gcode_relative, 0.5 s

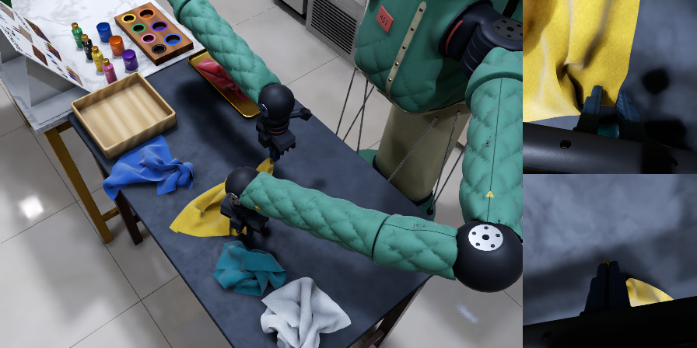R 540 33 59, -1 0 -100, -9 100 0, 2. L 716 171 13, 1 -3 -100, -50 86 -3, 20. Base. Camera 992 712 1104, -30 -50 -81, -86 51 0

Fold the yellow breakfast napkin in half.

T1 G91 G1 X0.0 Y0.0 Z0.0 A0.0 B0.0 C0.0 S2.7
T2 G91 G1 X3.5 Y-5.3 Z0.2 A0.1 B0.1 C0.0 S5.8
